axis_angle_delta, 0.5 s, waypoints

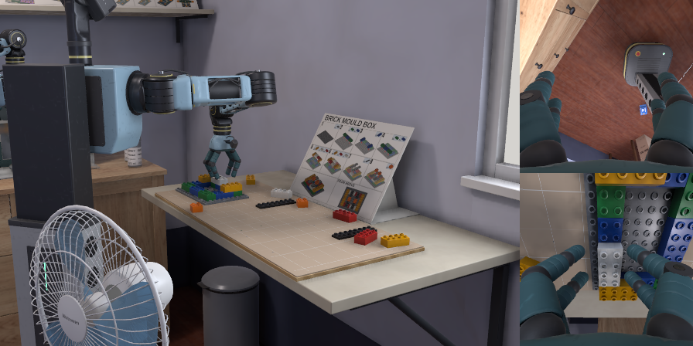R 452 -247 74, -1 1 -100, -78 62 1, 46, tips 19 -32 131, 19 31 131, -19 31 131, -19 -31 131. L 287 421 298, 0 0 -100, 0 -100 0, 112, tips 19 66 131, 19 -66 131, -19 -66 131, -19 66 131. Base. Camera -1367 -996 510, 92 31 -22, 32 -95 -1

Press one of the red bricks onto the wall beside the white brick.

right position: -8.3 -18.9 1.2; rotation: -0.10 -0.04 0.99 2.6; gripper: 5.3; thumb: 0.0 -0.3 0.0; index: 0.0 0.4 0.0; middle: 0.0 0.3 0.0; ring: 0.0 -0.3 0.0
left position: -0.1 -0.1 0.1
base: 0.0 0.0 0.0
